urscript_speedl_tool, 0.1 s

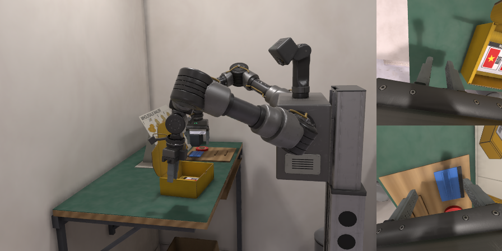R 34 455 1826, 1 100 0, -96 1 27, 92. L -76 435 1225, -13 99 5, 37 0 93, 27. Base. Camera 553, -1 20 98, 100 4 0

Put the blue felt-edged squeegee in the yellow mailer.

speedl(in_tool([-0.100, 0.048, 0.035, 0.00, 0.00, -0.03]), a=5) # right
rq_move(41) # right
speedl(in_tool([0.000, 0.000, 0.000, 0.00, 0.00, 0.00]), a=5) # left
rq_move(193) # left
set_base([0.000, 0.000, 0.00])
